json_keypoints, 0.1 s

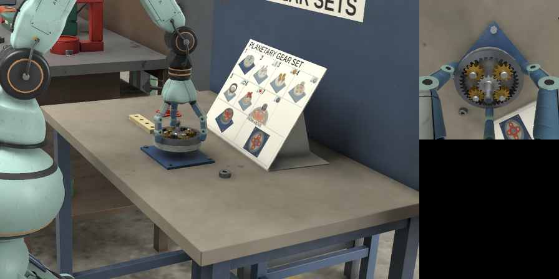R 354 -59 67, 0 0 -100, 97 24 0, 118, tips 0 -67 147, 57 34 147, -58 34 147. Base. Camera -443 -1565 619, 49 82 -32, 87 -50 5
{"arm": {"points": [354.0, -58.5, 186.8, 287.5, -75.8, 66.6, 421.3, -42.3, 66.9], "thumb": [0.0, -66.9, 147.2], "index": [57.4, 34.3, 146.9], "middle": [-57.7, 34.3, 147.1]}, "base": [0.0, 0.0, 0.000]}

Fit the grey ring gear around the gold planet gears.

{"arm": {"points": [354.2, -58.6, 186.5, 285.1, -76.4, 66.5, 423.7, -41.7, 66.5], "thumb": [0.0, -70.4, 147.2], "index": [60.5, 36.1, 146.8], "middle": [-60.6, 36.0, 147.0]}}
